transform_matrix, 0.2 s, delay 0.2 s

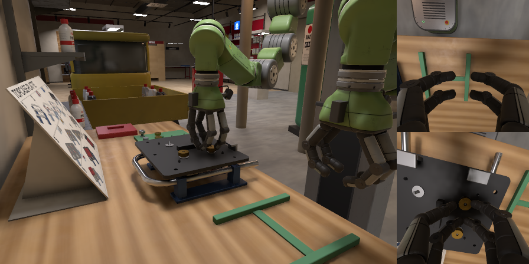R 520 -1 95, 1 0 -100, -25 97 0, 25, tips 17 -18 146, 18 23 148, -18 8 146, -18 -6 146. L 433 311 112, 0 0 -100, -1 100 0, 24, tips 18 20 131, 18 -20 131, -18 -20 131, -18 20 130. Base. Camera 818 536 302, -44 -85 -28, -89 46 0
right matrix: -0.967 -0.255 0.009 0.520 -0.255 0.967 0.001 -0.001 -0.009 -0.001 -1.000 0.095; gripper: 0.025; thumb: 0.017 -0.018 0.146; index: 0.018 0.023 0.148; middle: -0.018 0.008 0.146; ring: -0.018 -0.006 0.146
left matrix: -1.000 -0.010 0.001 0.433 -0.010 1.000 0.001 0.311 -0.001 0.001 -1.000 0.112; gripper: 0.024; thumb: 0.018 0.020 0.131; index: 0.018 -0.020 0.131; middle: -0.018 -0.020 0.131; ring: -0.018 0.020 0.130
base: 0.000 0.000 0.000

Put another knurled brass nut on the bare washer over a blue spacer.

right matrix: -0.882 -0.472 0.001 0.519 -0.472 0.882 -0.005 -0.083 0.002 -0.004 -1.000 0.111; gripper: 0.017; thumb: 0.018 -0.016 0.146; index: 0.018 0.016 0.146; middle: -0.018 0.014 0.146; ring: -0.018 -0.013 0.146
left matrix: -1.000 -0.010 0.001 0.433 -0.010 1.000 0.002 0.311 -0.001 0.002 -1.000 0.112; thumb: 0.018 0.021 0.130; middle: -0.018 -0.021 0.130; ring: -0.018 0.021 0.130
